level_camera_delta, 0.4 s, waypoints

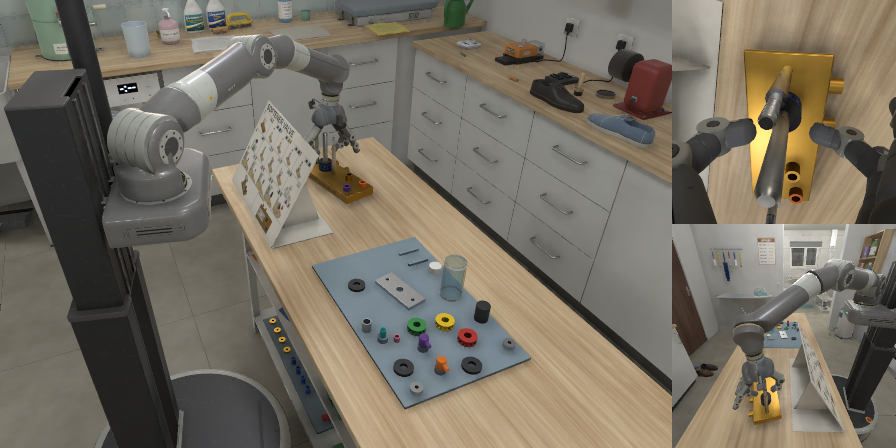R -36 845 1658, -9 100 -3, 80 9 59, 50, tips 0 -39 160, 30 109 169, 0 35 162, -30 109 169. Base. Camera 936, 0 57 82, 100 0 0

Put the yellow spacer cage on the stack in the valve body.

R515406462501512500502t500500501i500514489m500501501r500515489 B500500500
